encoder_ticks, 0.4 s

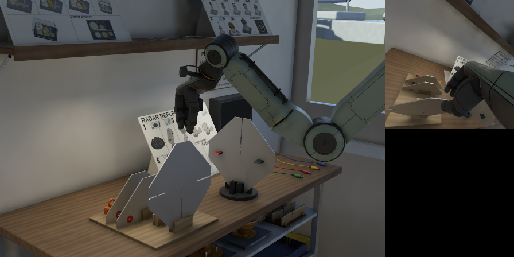R joints 17 35 100 -31 -103 38, 665 -278 332, 8 -5 -100, 34 -94 7, 22, tips 19 27 149, 27 67 150, 5 67 150, -13 45 71. Torso joints 787. Base. Camera 793 1104 651, -10 -97 -23, -99 10 2
2245,2441,3185,1699,879,2485,22,19,27,149,27,67,150,5,67,150,-13,45,71,787,0,0,2048

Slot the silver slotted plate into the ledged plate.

2186,2526,3014,1603,870,2397,22,19,27,149,27,67,150,5,68,150,-13,45,71,787,0,0,2048
